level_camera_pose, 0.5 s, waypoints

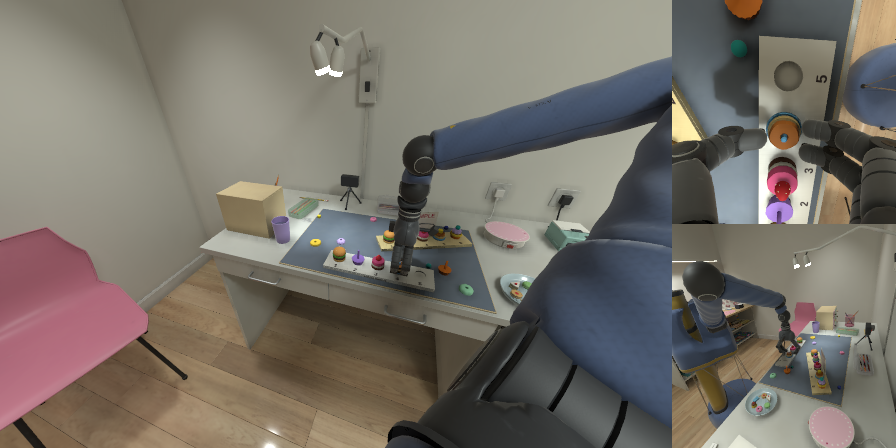R 205 490 553, 0 100 0, -31 0 -95, 36, tips 0 -30 159, 15 29 160, -15 28 160. Base. Head -37 31. Camera 534, 0 52 86, 100 0 0
R551622388500600500469500405036t500500500i500500500m500500500 B500500500 E500500

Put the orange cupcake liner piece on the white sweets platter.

R558616388500600500469500405044t500496500i500504500m500504500 E501501
